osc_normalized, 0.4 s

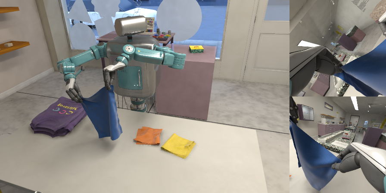R 631 -82 1059, 8 59 -80, 98 9 16, 0, tips 16 40 125, 22 52 126, 5 45 125. L 643 114 1170, 50 3 -87, -83 30 -47, 0, tips 13 -43 125, 22 -48 125, 4 -48 126. Base. Camera 1458 607 1618, -82 -31 -48, -33 94 -4

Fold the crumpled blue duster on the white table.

[0.064, -0.117, 0.133, -0.193, -0.124, -0.153, 1.00, 0.000, 0.000, 0.000, 0.000, 0.000, 0.000, 0.000, 0.000, 0.000, 0.030, 0.006, -0.104, -0.270, 0.111, 0.141, 1.00, 0.000, 0.000, 0.000, 0.000, 0.000, 0.000, 0.000, 0.000, 0.000, 0.000, 0.000, 0.000]
